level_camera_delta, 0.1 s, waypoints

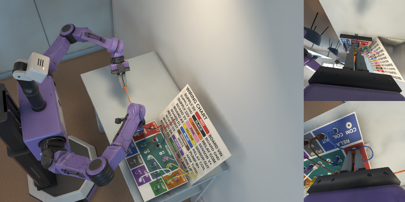R 2 1377 674, 0 100 0, -29 0 96, 10. L -70 1261 887, 23 71 -67, 95 0 32, 10. Base. Camera 1454, 5 84 53, 100 -6 0

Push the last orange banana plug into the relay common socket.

R500505500500500500490 L499500501500500500490 B500500500
